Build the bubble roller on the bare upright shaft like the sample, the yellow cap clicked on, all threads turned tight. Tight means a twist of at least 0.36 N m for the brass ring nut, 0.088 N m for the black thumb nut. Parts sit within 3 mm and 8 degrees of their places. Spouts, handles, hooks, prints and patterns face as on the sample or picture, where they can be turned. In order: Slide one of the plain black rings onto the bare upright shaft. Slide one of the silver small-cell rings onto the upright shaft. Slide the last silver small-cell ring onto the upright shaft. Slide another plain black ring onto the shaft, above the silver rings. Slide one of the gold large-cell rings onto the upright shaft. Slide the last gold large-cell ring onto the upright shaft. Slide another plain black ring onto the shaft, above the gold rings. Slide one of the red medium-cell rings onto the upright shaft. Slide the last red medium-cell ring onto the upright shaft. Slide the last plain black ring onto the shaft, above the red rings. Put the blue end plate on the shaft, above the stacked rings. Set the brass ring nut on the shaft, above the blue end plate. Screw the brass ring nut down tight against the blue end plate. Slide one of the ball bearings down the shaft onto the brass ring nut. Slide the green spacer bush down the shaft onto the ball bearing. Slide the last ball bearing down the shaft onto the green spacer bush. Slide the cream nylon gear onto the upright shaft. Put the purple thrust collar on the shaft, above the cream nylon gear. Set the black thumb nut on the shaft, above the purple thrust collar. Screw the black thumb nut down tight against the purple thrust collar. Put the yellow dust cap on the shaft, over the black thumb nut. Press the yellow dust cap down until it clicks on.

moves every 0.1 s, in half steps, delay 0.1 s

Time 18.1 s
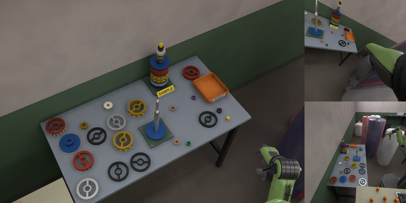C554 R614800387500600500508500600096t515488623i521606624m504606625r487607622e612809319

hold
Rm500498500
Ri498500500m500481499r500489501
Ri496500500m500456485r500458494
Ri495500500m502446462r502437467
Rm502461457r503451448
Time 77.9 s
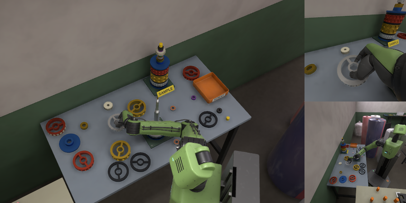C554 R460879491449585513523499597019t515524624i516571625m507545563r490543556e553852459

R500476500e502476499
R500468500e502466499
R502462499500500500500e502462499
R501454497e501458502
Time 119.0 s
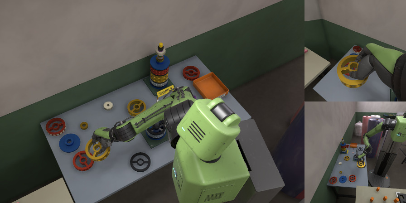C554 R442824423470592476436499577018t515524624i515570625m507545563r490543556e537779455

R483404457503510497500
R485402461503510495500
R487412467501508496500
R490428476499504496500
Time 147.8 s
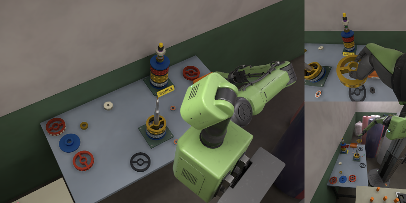C554 R584831511450583475468510594018t516524624i516570625m507545563r489543556e631737453

R440496497503512501500
R413490493504518501500
R401482487506524500500
R399470481506526500500
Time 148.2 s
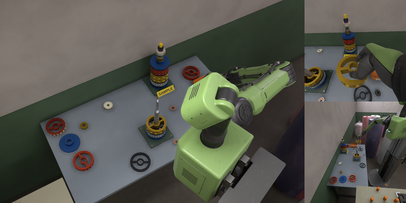C554 R572831510448583480476508597018t516524624i516570625m507545563r489543556e631738454

R403458474508528499500
R409446467511528501500
R418436462511526503500
R429426458514526504500
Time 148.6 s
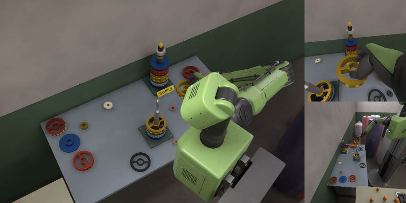C554 R551822506446584496496502600018t516524624i516570625m507545563r489543556e630739454

R437420456516524505500
R441420450516522505500
R440424448514520504500
R439444451508514504500
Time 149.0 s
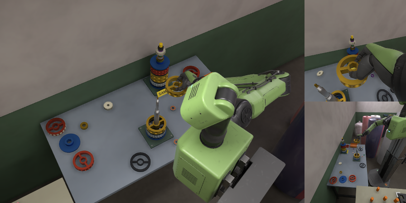C554 R537806497444582516515491598018t516524624i516570625m507545563r489543556e630751448

R433460453499506504500
R428480457492502501500
R423504458484496497500
R434528465484492495500
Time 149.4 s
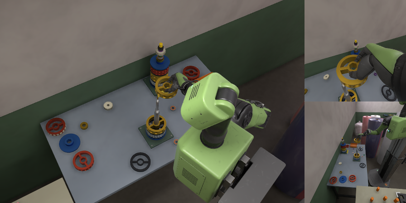C554 R523797487445581520522491597018t516524624i516570625m507545563r489543556e611785432

R466546480490490495500
R494558494495490497500
R504566499498490501500
R502566499501490502500
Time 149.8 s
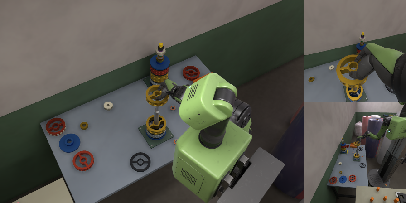C554 R514806482447584510516499599018t516524624i516570625m507545563r489543556e597796422

R500564500501492502500
R499562498500492500500
R499558498500492500500
R502542499
